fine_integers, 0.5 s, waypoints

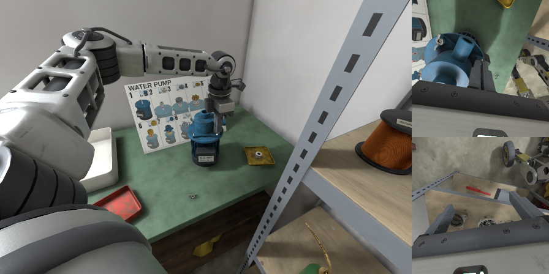R 13 -457 46, 0 0 -100, 0 100 0, 110. L 493 313 187, 0 0 -100, -51 -86 0, 2. Base. Head 39 39. Camera 107 54 520, 60 49 -63, 63 -78 0
1323,-45664,4634,-12,31414,-2,11000,49251,31251,18730,30272,-8364,51,215,0,0,0,6811,6790

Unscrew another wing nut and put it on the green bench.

1318,-45666,4634,-13,31414,0,11000,47396,27857,17985,29931,-9495,51,0,-16,-1,0,6807,6789
